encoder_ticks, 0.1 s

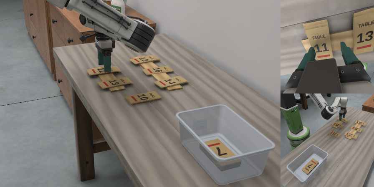R joints 21 58 -111 124 53 -93 110, 615 262 846, 0 -1 -100, -3 -100 1, 77. Torso joints 485. Base. Camera 113 -1283 1498, 36 82 -44, 92 -40 0
2290,2708,783,3462,2647,990,3299,77,485,0,0,2048

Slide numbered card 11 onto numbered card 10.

2256,2701,800,3447,2646,987,3313,77,485,0,0,2048
